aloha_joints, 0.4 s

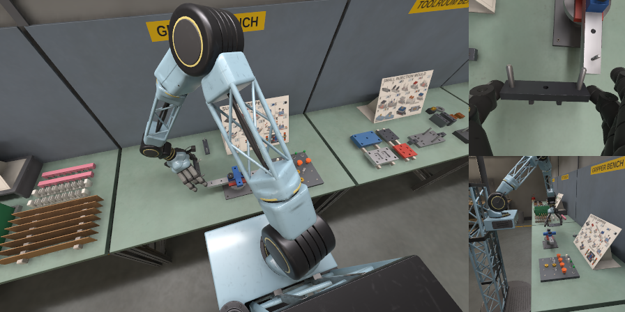R joints -16 42 26 115 -47 57 -103, 529 228 137, -1 -46 -89, -100 2 0, 114, tips 0 -72 176, 30 95 176, 0 66 178, -30 95 176. Torso joints 630. Base. Head -17 54. Camera 10 182 921, 56 -17 -81, -29 -96 0
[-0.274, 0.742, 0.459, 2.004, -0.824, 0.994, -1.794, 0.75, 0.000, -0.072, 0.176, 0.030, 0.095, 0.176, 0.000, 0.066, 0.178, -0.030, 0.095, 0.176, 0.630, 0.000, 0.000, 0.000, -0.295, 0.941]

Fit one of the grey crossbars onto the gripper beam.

[-0.542, 0.901, 0.322, 1.916, -0.820, 1.476, -1.657, 0.65, 0.000, -0.055, 0.177, 0.030, 0.095, 0.176, 0.000, 0.041, 0.178, -0.030, 0.095, 0.176, 0.630, 0.000, 0.000, 0.000, -0.295, 0.941]
